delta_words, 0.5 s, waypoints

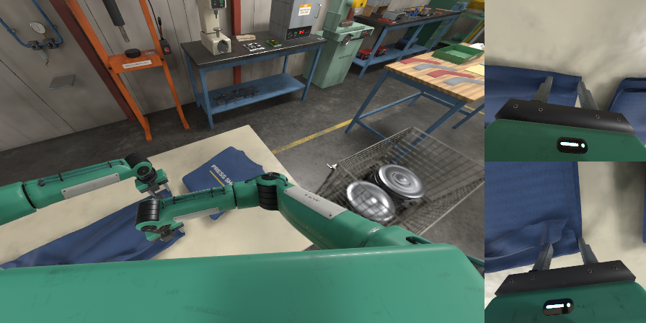R -268 678 171, 0 100 0, 86 0 51, 52. L -375 676 355, 1 100 0, 86 -1 51, 52. Base. Head -3 52. Camera 1498, 0 79 62, 100 0 0

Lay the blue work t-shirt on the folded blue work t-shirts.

R left 1 down 7 near 2 tipaway 0 L left 2 down 6 B500500500 E500500
